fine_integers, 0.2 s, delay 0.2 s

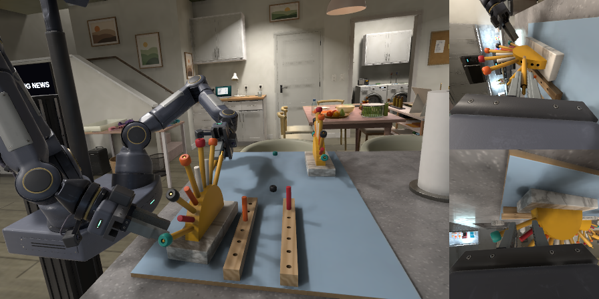R 420 -318 89, 79 31 -52, -37 93 -1, 31. L 455 -25 141, 6 -94 -33, 5 33 -94, 11. Base. Camera 669 -749 361, -25 94 -25, 97 24 -7
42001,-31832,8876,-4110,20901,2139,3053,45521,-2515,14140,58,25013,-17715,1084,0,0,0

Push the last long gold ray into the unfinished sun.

44364,-30718,5949,-3454,21572,1785,3053,47869,-673,9954,-665,24593,-17862,0,3,3,-3
